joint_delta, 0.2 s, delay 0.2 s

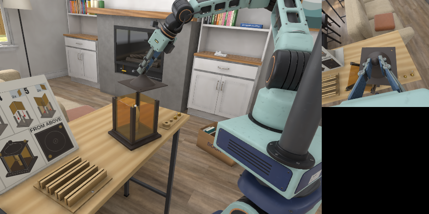R joints 51 54 93 122 95 -50 52, 541 169 1082, 50 25 -83, 47 -88 2, 24. Torso joints 404. Base. Camera -228 571 1277, 77 -51 -39, -52 -85 8

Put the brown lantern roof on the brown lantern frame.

R445449525568481485648476 B500500500
